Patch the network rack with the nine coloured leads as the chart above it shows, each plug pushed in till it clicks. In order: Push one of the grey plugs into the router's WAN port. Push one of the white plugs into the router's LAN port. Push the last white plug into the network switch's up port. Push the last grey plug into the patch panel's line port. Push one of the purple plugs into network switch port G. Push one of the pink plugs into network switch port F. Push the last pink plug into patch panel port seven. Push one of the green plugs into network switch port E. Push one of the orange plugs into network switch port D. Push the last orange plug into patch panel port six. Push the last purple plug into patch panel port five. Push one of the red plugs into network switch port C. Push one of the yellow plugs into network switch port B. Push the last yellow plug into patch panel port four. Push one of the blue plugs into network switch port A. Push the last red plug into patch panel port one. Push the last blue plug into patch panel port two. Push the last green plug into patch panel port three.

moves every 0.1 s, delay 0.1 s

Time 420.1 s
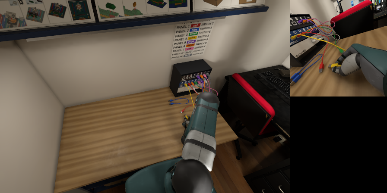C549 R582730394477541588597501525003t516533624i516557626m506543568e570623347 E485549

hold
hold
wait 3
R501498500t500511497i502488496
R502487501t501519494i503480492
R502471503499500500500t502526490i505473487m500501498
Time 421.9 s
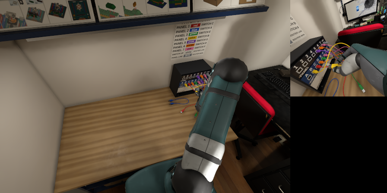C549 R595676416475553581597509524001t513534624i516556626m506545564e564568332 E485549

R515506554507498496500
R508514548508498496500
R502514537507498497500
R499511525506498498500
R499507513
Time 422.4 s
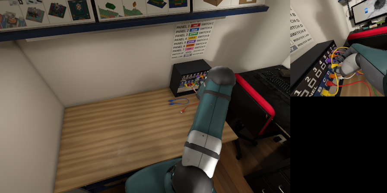C549 R601677443475546585596501528001t513534624i516556626m506545564e565584341 E485549

hold
hold
hold
hold
hold
hold
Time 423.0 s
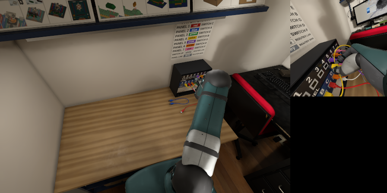C549 R600679446475543587596499528001t513534624i516556626m506545564e565589343 E485549

hold
hold
hold
hold
hold
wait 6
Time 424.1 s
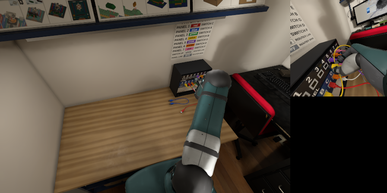C549 R600679446475543587596499528001t513534624i516556626m506545564e565589343 E485549

hold
hold
hold
hold
hold
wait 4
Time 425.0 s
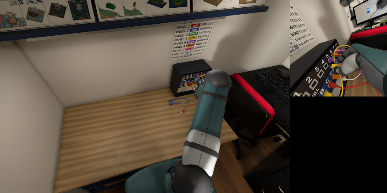C549 R600679446475543587596499528002t514534624i516556626m506545564e565589343 E485549

hold
hold
hold
hold
hold
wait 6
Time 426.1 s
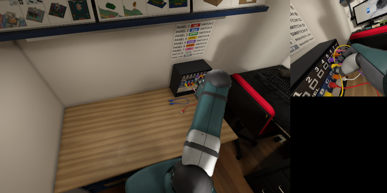C549 R600679446475543587596499528002t514534624i516556626m506545564e565589343 E485549

hold
hold
hold
hold
hold
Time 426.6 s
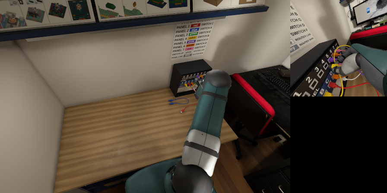C549 R600679446475543587596499528002t514534624i516556626m506545564e565589343 E485549

hold
hold
hold
hold
hold
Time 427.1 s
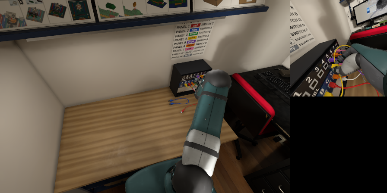C549 R600679446475543587596499528002t514534624i516556626m506545564e565589343 E485549

hold
hold
hold
R500499500499500500500t504526490i505474488m500500499
R500498502497500503500t503523492i504477490
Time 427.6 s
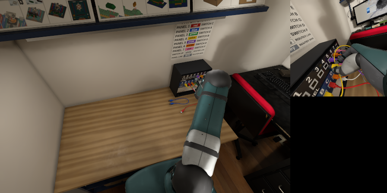C549 R600679446475544586596499528002t514533625i516556626m506545564e565589343 E485549

R499496504495501505500t503521493i504479492
R499495504494501506500t503520493i504480492
R499495504494501505500t502520494i503481493
R499498504496500503500t502519494i503482493
R499500504
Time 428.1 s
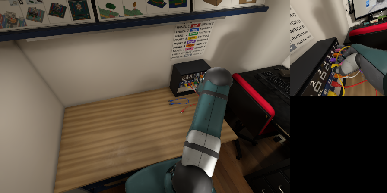C549 R600677448472549583596510527003t514532625i516555626m506545563e565585342 E485549

R500502503t502519494i503483493
R500502503t502518494
R500502504i503484494
R500501505
R499501505
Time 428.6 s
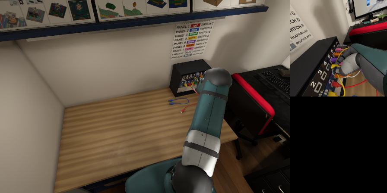C549 R600677449471549582596511527003t514531625i516554626m506545563e564586343 E485549

R498501505
R496500505500499500500
R495499504
R494497503
R493496503
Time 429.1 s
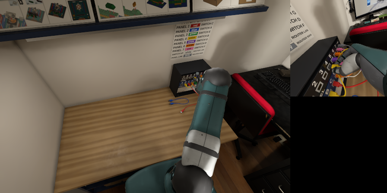C549 R599677450471549582596511527003t514531625i516555626m506545563e564586343 E485549

R491496503500499499500
R492497502
R494499502500499500500
R495500502
R495500503
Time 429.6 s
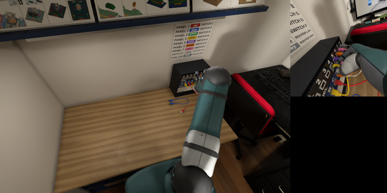C549 R597676450470550582595511528002t514533625i516557627m506545563e563585342 E485549

hold
hold
R496501503t503520494i503479492
R497501503t505530488i506469485m500500501
Rt506536483i508463479
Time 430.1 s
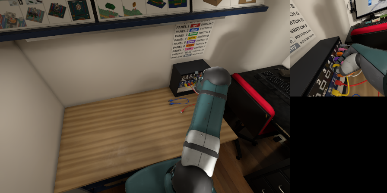C549 R597676450470550582595511528002t513534625i516557627m506545563e563585343 E485549

Ri508462479
R497501503
R496501505m500500499
R494500507
R493500508500499500500
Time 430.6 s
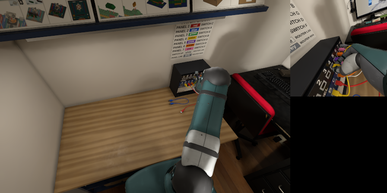C549 R597676451470549582595511529001t513535624i516557627m506545563e563585343 E485549

R493500509
R492501511
R491501512501498499500
R490501512
R491501511
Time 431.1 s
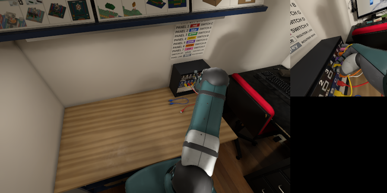C549 R596676453469549581595510530000t511536624i516557627m506545563e562587344 E485549

R491501511
R493501508500499500500
R496502505
R496502505
R496502505
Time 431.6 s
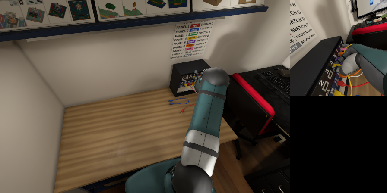C549 R597676453470550581595510529000t512536624i516557627m506545563e563587344 E485549

R496502505500499500500
hold
R499501501500500500500
hold
hold
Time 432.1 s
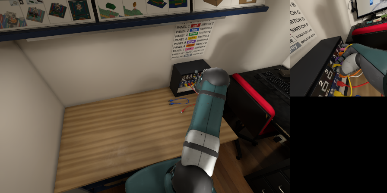C549 R597676453470550581595511529000t512535624i516557627m506545563e563586343 E485549

hold
R500500500 B500500500
R500500500
hold
hold
Rt507535484i507463481
